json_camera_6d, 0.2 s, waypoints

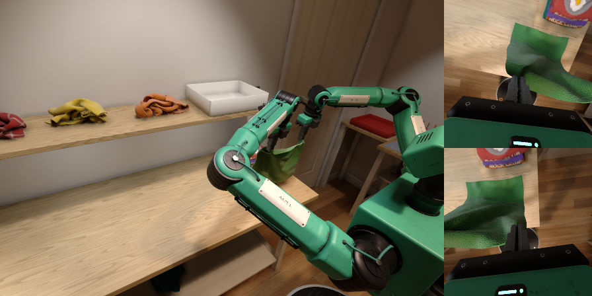R 367 -49 1032, -14 79 60, 83 -24 51, 3. L 201 -1 927, -14 79 60, 83 -24 51, 4. Base. Camera 757, 7 -86 -51
{"right": {"position": [0.367, -0.049, 1.032], "rotation": [-0.547, -0.563, 0.619, 0.826, -0.244, 0.508], "gripper": 0.003}, "left": {"position": [0.201, -0.001, 0.927], "rotation": [-0.541, -0.565, 0.623, 0.830, -0.236, 0.506], "gripper": 0.004}, "base": [0.000, 0.000, 0.000]}

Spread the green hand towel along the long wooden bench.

{"right": {"position": [0.369, -0.068, 1.021], "rotation": [-0.545, -0.575, 0.610, 0.826, -0.242, 0.510], "gripper": 0.000}, "left": {"position": [0.202, -0.019, 0.916], "rotation": [-0.540, -0.568, 0.621, 0.830, -0.236, 0.505], "gripper": 0.000}, "base": [-0.001, 0.001, 0.000]}
